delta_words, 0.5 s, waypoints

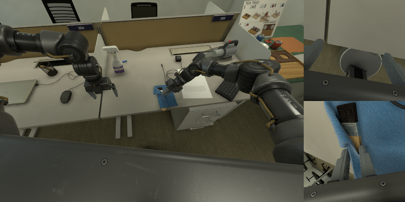R 85 615 436, -62 77 -13, 76 64 11, 18. L -261 504 344, 0 100 0, 99 0 14, 110. Base. Camera 644, 0 85 52, 100 0 0

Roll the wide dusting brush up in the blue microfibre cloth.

R left 13 up 23 near 2 tipnear 3 cw 22 tipright 22 close 3 L right 0 tipaway 0 close 1 B500500500
